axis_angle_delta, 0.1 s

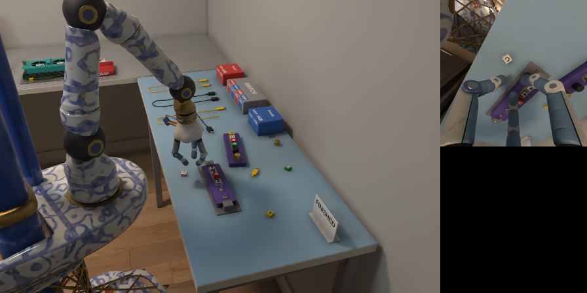R 354 -82 72, 8 -3 -100, 95 -31 9, 29, tips 0 -22 147, 19 11 146, -20 11 146. Base. Camera -258 -909 806, 55 63 -55, 76 -66 1

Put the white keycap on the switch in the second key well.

position: -1.3 2.7 -0.9; rotation: 0.25 0.80 0.55 4.6; gripper: 2.9; thumb: 0.0 0.0 0.0; index: 0.1 0.0 0.0; middle: 0.0 0.0 0.0
base: 0.0 0.0 0.0
